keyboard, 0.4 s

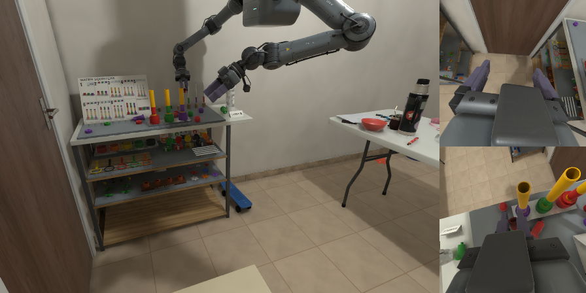R -227 296 1571, 20 72 -67, -96 1 -27, 20. L -39 202 939, -76 62 -18, -24 0 97, 94. Base. Camera 1326, 0 41 91, 100 0 0

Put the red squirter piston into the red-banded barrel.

R> a59 r36 s28 k15 e12 l2 x20
